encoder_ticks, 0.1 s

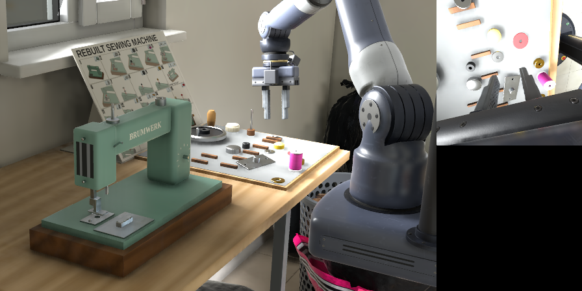R joints 40 45 72 1 75 45, 426 -304 112, -15 15 -98, -99 -8 14, 36. Torso joints 513. Base. Camera -222 1313 558, 43 -85 -29, -89 -46 4
2507,2563,2867,2063,2902,2562,36,513,0,0,2048

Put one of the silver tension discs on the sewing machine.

2574,2670,2717,2137,2981,2507,36,513,0,0,2048
